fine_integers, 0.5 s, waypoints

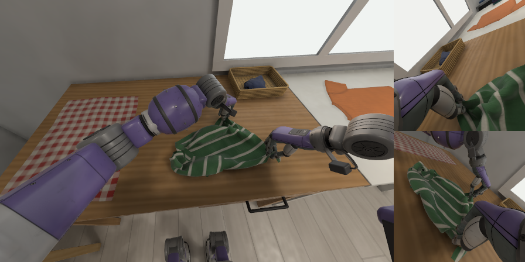R 346 -281 851, -6 4 -100, 84 54 -2, 0, tips 17 38 124, 21 49 125, 7 49 125, -13 47 121. L 541 -169 836, 3 -3 -100, -69 72 -4, 0, tips 15 -39 124, 22 -50 126, 4 -49 125, -13 -47 121. Base. Head -6 54. Camera 172 -8 1259, 59 -6 -81, -10 -99 0
34644,-28102,85107,-14689,-26977,-195,0,1728,3763,12437,2109,4939,12529,739,4942,12474,-1275,4659,12119,54069,-16892,83620,-11635,29010,-552,0,1471,-3859,12443,2150,-5037,12565,441,-4880,12524,-1281,-4737,12117,0,0,0,-1048,9416

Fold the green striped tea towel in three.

41031,-27774,90415,-14781,-28634,-2668,0,2012,7292,10568,1860,2805,11418,516,3942,11914,-1279,4668,12123,55170,-15009,90290,-12298,28205,-1868,0,2025,-7506,10459,1858,-2706,11322,459,-3831,11948,-1278,-4810,12113,-9,-15,0,-1065,9418
